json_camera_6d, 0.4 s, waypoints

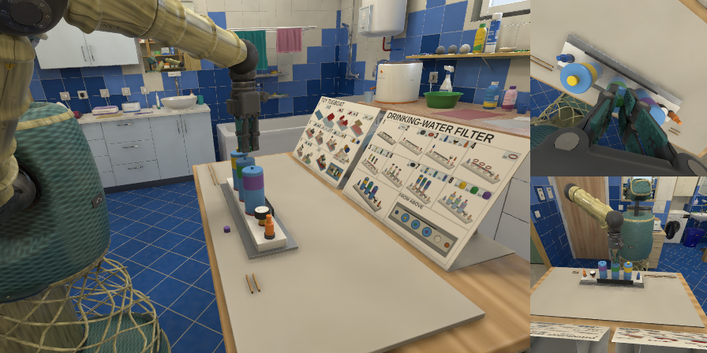R -48 -91 829, 5 93 37, 49 30 -82, 12. Base. Camera 431, -5 -93 -37
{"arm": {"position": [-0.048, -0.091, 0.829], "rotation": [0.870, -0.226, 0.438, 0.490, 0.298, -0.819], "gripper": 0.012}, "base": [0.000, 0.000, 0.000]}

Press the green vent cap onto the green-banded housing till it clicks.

{"arm": {"position": [-0.059, -0.073, 0.829], "rotation": [0.870, -0.226, 0.439, 0.490, 0.298, -0.819], "gripper": 0.007}, "base": [0.000, 0.000, 0.000]}
